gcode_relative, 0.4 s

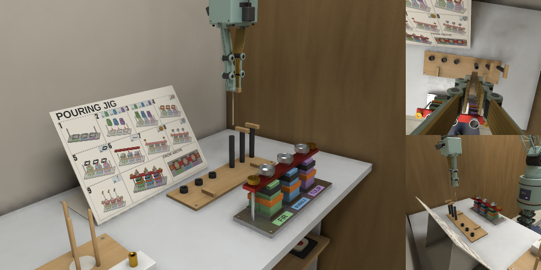R 916 -44 291, 1 0 -100, 0 -100 0, 12. Camera 323 697 456, 66 -68 -32, -72 -69 -3

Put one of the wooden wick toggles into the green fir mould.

G91 G1 X-76.1 Y50.3 Z5.2 A0.0 B0.0 C0.0 S7.4
